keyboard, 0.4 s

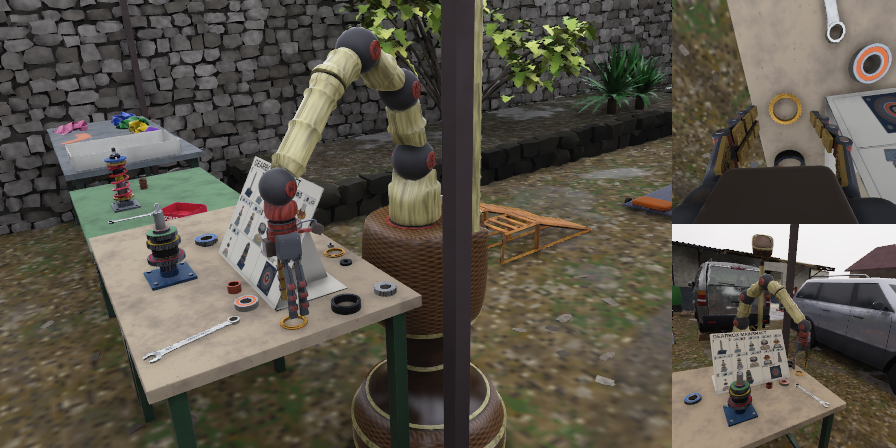R -148 609 1144, 0 100 0, -41 0 91, 84. Base. Camera 670, -3 35 94, 100 7 0

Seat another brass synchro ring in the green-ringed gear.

> a2 w1
